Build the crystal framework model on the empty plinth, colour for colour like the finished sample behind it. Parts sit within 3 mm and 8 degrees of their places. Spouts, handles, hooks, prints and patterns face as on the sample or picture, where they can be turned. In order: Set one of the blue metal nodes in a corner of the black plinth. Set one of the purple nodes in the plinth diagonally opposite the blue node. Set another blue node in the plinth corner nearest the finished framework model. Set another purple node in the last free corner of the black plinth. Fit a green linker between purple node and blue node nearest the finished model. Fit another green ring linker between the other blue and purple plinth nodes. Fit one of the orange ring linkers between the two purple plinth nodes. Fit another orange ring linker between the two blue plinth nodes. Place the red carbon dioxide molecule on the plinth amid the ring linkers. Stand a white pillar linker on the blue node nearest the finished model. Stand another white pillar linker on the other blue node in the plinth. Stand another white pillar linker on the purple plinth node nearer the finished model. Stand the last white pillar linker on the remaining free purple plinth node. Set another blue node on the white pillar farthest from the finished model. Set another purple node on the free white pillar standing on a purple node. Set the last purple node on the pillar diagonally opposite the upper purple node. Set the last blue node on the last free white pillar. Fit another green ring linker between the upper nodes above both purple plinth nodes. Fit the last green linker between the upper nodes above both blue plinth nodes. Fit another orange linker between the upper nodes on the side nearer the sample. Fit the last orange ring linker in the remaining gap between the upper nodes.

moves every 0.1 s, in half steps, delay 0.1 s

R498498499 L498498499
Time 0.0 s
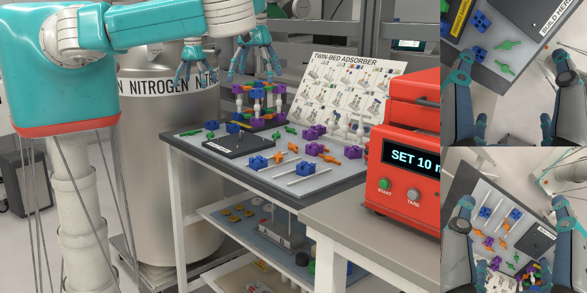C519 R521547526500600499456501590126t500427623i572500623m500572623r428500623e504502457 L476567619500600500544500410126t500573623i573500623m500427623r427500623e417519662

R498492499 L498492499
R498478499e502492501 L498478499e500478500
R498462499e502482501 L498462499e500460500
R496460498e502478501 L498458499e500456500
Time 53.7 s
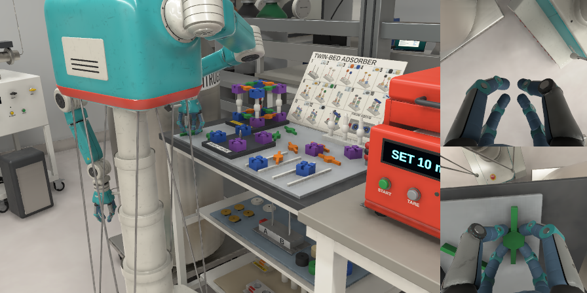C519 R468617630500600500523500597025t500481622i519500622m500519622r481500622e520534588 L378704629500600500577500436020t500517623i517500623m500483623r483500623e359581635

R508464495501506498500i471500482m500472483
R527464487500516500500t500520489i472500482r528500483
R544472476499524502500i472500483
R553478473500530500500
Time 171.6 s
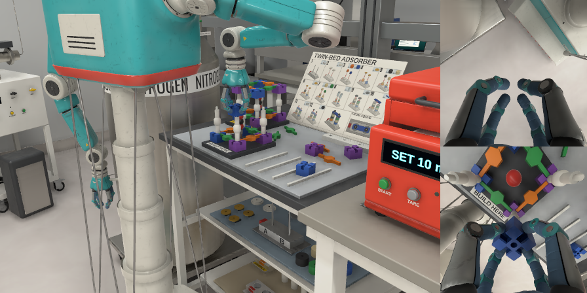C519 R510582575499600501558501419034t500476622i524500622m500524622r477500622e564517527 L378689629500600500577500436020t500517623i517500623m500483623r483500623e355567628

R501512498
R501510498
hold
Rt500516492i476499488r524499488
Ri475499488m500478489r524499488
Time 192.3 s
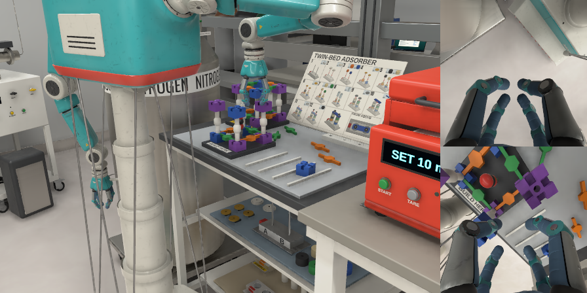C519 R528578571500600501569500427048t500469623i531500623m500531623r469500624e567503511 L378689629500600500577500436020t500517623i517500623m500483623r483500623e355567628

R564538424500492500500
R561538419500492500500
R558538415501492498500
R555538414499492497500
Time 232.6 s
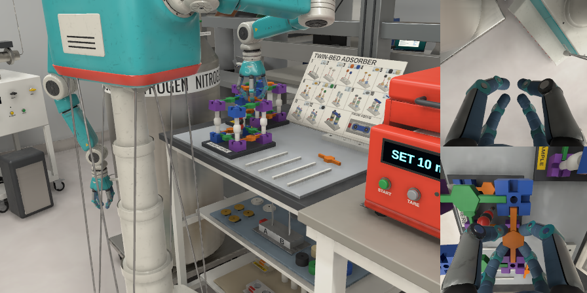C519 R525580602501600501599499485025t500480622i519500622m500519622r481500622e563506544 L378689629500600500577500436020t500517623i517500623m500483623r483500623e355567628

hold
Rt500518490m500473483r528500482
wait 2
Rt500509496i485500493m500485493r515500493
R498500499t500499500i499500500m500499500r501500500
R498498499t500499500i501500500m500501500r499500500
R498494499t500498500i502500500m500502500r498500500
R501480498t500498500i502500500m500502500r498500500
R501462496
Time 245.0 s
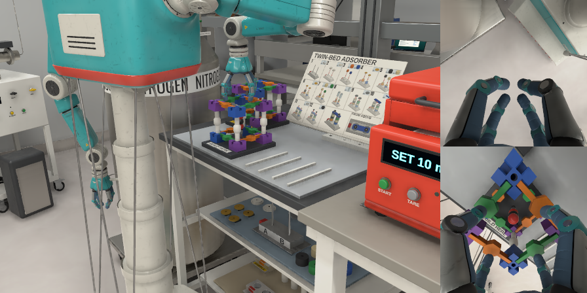C519 R513576594500600501558501418097t500444623i555500623m500555623r445500623e562513542 L378689629500600500577500436020t500517623i517500623m500483623r483500623e355567628

R500508500
R500506500
R498506499
R499508497
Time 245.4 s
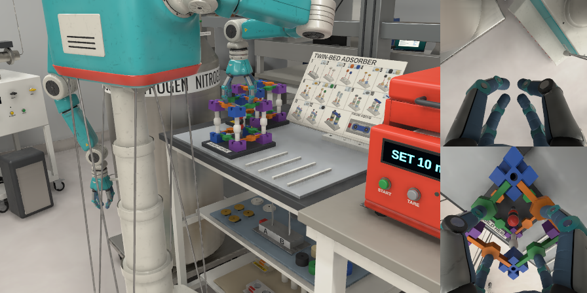C519 R513578594500600501558500418097t500444623i555500623m500555623r445500623e562514541 L378689629500600500577500436020t500517623i517500623m500483623r483500623e355567628

R500510496
R500512496500500500500
R500514496m500500501r499500501
hold
hold
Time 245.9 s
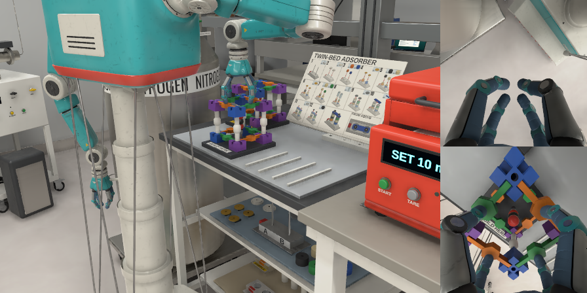C519 R513578594500600500558500419098t500444623i555500623m500556623r445500622e562514542 L378689629500600500577500436020t500517623i517500623m500483623r483500623e355567628

Rt500501500
Rr499500501
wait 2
R500506496
R500496494m500499501
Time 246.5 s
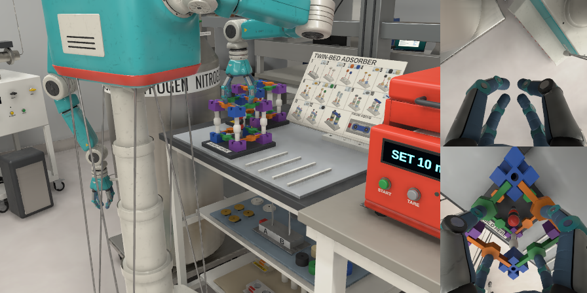C519 R513578594500600500558500419098t500444623i556500623m500556623r445500623e562514542 L378689629500600500577500436020t500517623i517500623m500483623r483500623e355567628

R502478494
R503460497
R519446496
R538438491r501500500
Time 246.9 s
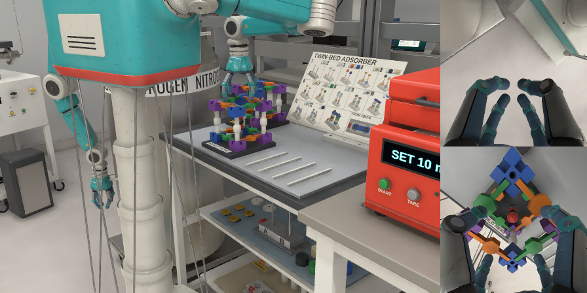C519 R513574593500600500558500419097t500445623i555500623m500555624r444500624e563511541 L378689629500600500577500436020t500517623i517500623m500483623r483500623e355567628

R556432487m500500499e521438457
R565432487
R560442489
R547456490m500501500
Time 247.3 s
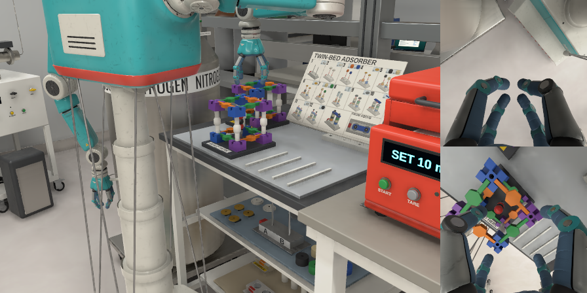C519 R525560591500600500558500419096t500445623i555500623m500555623r444500624e567499533 L378689629500600500577500436020t500517623i517500623m500483623r483500623e355567628

R531480493
R519502496
hold
R503502499
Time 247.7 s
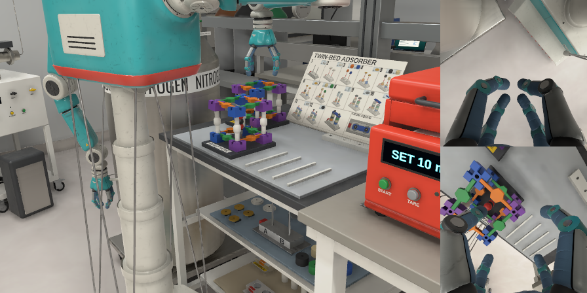C519 R532556590500600500558500419097t500445623i555500623m500556623r444500624e568496527 L378689629500600500577500436020t500517623i517500623m500483623r483500623e355567628

hold
hold
R498498499
hold
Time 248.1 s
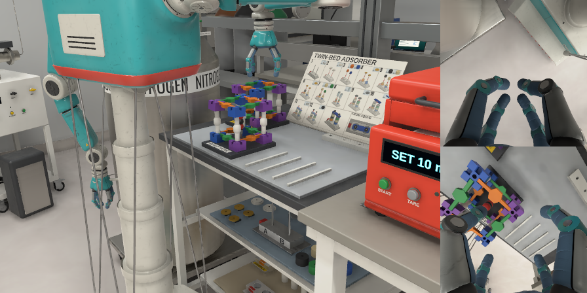C519 R533556590500600500558500419097t500445623i555500623m500556623r444500624e568496527 L378689629500600500577500436020t500517623i517500623m500483623r483500623e355567628

hold
hold
hold
hold
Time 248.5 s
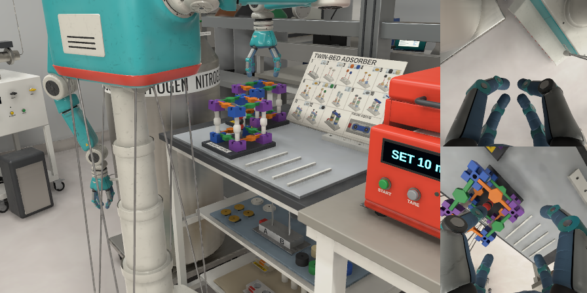C519 R532556590500600500558500418097t500445623i555500623m500556623r444500624e568496527 L378689629500600500577500436020t500517623i517500623m500483623r483500623e355567628

done
